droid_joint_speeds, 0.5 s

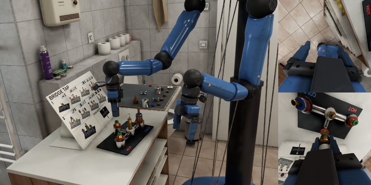R joints -10 37 65 0 -102 -143, 635 -115 1033, 0 0 -100, 46 89 0, 33. L joints 0 1 117 0 -106 0, 464 215 1031, 20 0 -98, 0 -100 0, 94. Torso joints 836. Base. Camera 1003 980 1564, -39 -85 -36, -90 44 -7

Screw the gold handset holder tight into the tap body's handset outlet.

[0.00, -0.01, -0.05, 0.00, 0.06, 0.00, 0.77, 0.00, 0.00, 0.00, 0.00, 0.00, 0.00, 0.00, 0.000, 0.000, 0.000, 0.000]
